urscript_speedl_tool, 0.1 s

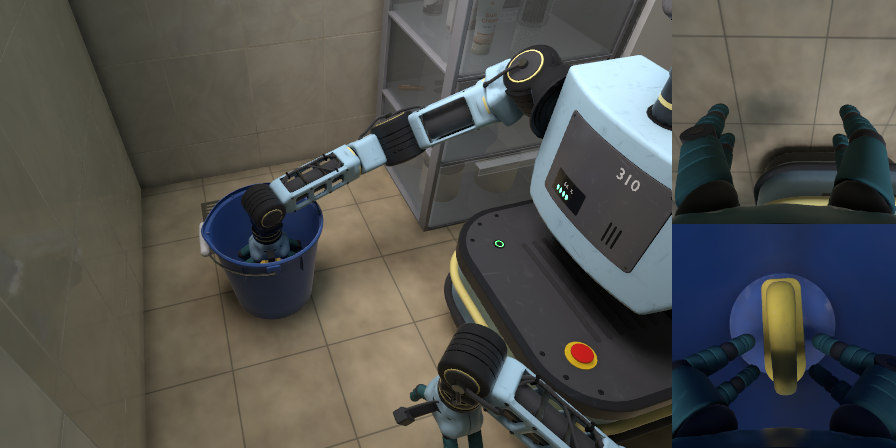R -142 837 681, -2 99 12, 98 0 21, 52, tips 19 -34 117, 19 34 117, -19 34 117, -19 -34 117. L 167 746 285, 0 100 0, -29 0 96, 112, tips 19 66 131, 19 -66 131, -19 -66 131, -19 66 131. Camera 912, 0 71 70, 100 0 0

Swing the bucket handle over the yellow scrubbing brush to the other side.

speedl(in_tool([0.024, -0.002, -0.190, -0.19, -0.11, 1.10]), a=5) # right
rq_move(132) # right
set_thumb([0.000, 0.000, 0.000]) # right
set_index([0.000, 0.000, 0.000]) # right
set_middle([0.000, 0.000, 0.000]) # right
set_ring([0.000, 0.000, 0.000]) # right
speedl(in_tool([0.000, 0.000, 0.000, 0.00, 0.00, 0.00]), a=5) # left
rq_move(0) # left
set_thumb([0.000, 0.000, 0.000]) # left
set_index([0.000, 0.000, 0.000]) # left
set_middle([0.000, 0.000, 0.000]) # left
set_ring([0.000, 0.000, 0.000]) # left
